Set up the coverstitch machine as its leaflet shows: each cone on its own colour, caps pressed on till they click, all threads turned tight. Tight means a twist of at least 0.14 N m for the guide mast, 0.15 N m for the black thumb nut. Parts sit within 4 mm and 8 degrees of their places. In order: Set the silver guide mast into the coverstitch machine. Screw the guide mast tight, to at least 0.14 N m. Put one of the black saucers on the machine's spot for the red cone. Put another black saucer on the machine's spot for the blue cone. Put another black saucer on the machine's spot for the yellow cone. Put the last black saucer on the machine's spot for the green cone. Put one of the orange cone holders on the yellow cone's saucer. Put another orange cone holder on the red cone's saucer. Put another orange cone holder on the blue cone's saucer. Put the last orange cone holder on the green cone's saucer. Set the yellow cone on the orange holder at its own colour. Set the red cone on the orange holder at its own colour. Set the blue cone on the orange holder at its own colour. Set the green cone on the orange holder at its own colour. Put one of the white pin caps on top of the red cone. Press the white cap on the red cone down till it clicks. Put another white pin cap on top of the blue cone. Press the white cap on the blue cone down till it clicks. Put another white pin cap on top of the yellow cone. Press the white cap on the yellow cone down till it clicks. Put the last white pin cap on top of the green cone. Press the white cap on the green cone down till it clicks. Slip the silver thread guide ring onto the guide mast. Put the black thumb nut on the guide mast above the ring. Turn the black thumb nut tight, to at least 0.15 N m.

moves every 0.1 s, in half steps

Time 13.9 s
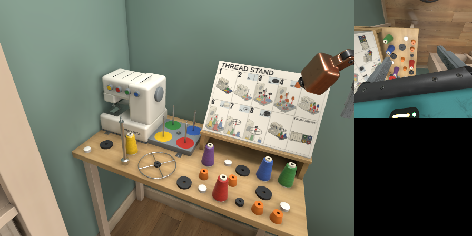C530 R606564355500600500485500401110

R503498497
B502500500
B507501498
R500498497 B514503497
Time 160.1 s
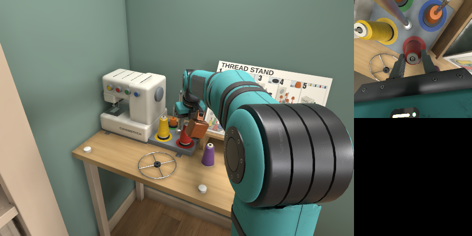C530 R515628449493598520595500532046

hold
hold
R500492497
R500468497
R505440496
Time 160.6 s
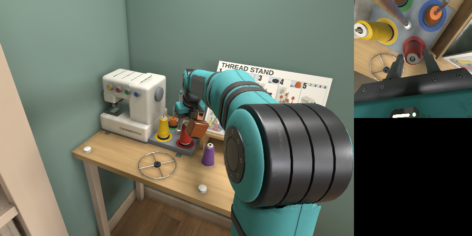C530 R515627449493598520595500532047

R522410486497500500500
R547402472496502498504
R580428455492502497500
R605468441489502496500
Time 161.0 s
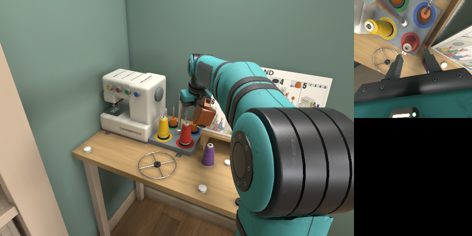C530 R522613446494598518595500531051

R620504433486502496500
R625520431485504495500
R626526428485504495500
R626530428485504495500
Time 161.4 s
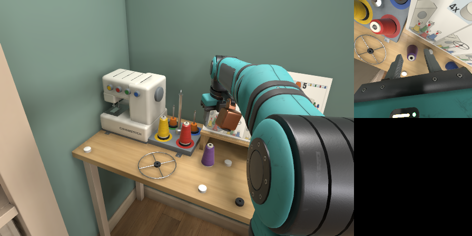C530 R543615435497599509596500530051

R626530428486504496500
R626530428489504496500
R626528428490504495500
R626530428492504497500
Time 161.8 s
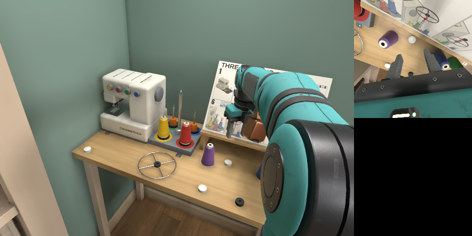C530 R564620423498600503596501528051

R624530429495504497500
R623532431
R606532440499504498500
R584534451
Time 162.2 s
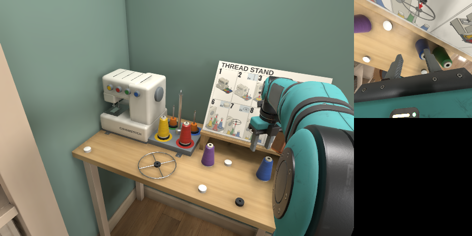C530 R584626412499600500597501526051

R552524471
R527514485
hold
hold
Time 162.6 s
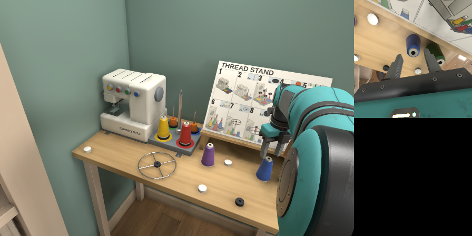C530 R591629408499600500597501525051

hold
R500518497
R500536497
R500548497
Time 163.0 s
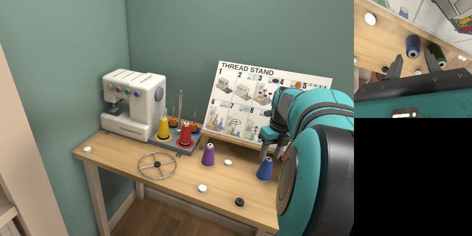C530 R591633408500600500597500525051

R502544499
R500528497
hold
R500502497
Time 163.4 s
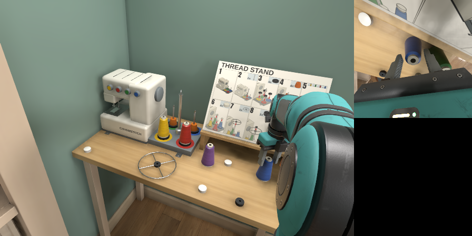C530 R591638408500600500597500525051

hold
R502498499500500500478
hold
hold
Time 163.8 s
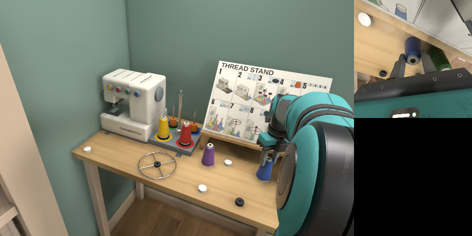C530 R591638408500600500597500525036

hold
hold
R500498497500500500492
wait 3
R500476497
R496454498
R471428504
